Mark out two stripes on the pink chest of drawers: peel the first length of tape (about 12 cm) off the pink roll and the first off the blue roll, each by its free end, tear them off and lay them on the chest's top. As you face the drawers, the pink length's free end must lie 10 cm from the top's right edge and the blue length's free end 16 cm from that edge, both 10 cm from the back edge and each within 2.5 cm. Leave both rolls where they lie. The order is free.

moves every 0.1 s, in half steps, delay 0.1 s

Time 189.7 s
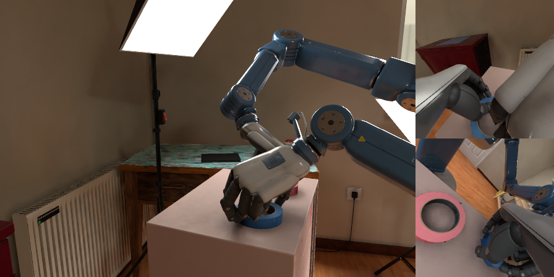C510 R537572436482595475580500440024t521535677i521598678m509562606r486557594l470556585e577465546 L518573414479591537593507536011t522450676i533418677m509419677r486443587l470443579e643559337

Lr500499496l500499497
hold
R503498497 Lr499499496l500499497
R500498494e490512493
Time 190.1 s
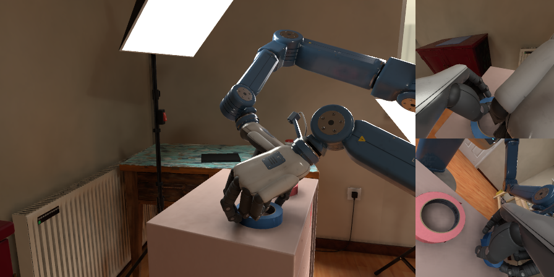C510 R537572436482595475580500440024t521535677i521598678m509562606r486557594l470556585e577465546 L518573414479591537593507536011t522450676i533418677m509419677r486442583l470442575e643559337

R499498490e488518493 Lr499499497l500499497
R497496490e488522495
R497498497 Lr500498498
R492496502
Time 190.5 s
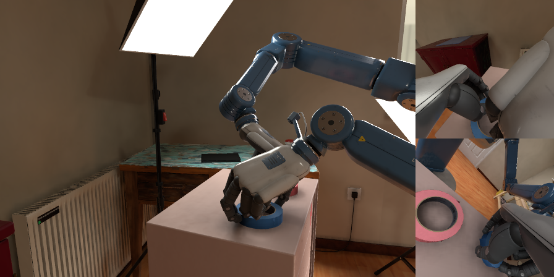C510 R536572435482595475580500440024t521535677i521598678m509562606r486557594l470556585e576468546 L518573414479591537593507536011t522450676i533418677m509419677r486441580l469441573e643559337

R493498506
R497498503 Lr500498499
hold
Ri500499500
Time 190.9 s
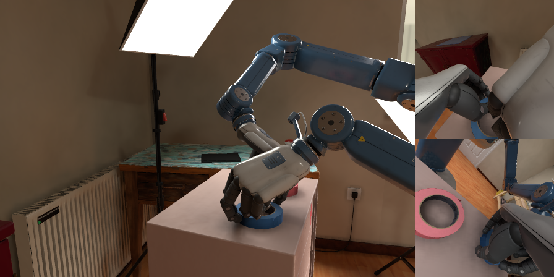C510 R535572435482595475580499440024t521535677i521599678m509562606r486557594l470556585e576469546 L518573414479591537593507536011t522450676i533418678m509419677r486439579l469441572e643559337

R502496499t500505500i500496500
Rt500507500i500494500
hold
Rt500506499i500493499
Rt500505499i500493499
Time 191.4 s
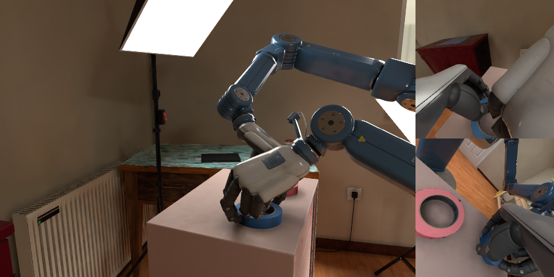C510 R535572436482595475580500441016t521542677i522596679m509562606r486557594l470556585e576469546 L518573414479591537593507536011t522450676i533418678m509419677r486439579l469441572e643559337

Ri500493500
Rt500503500
Ri500493499 L504496501502500499500
Rt500502501i501490499
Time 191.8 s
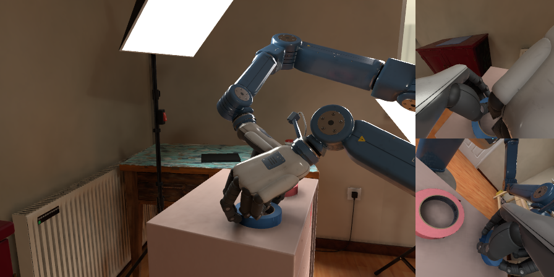C510 R535572436482595475580499441009t522546676i522592679m509562606r486557594l470556585e576469546 L518573414479590537593507536011t522450676i533418678m509419677r486439579l469441572e643559337

Rt500503500
Rt500504500i500492499
Rt500505500i500492499
hold
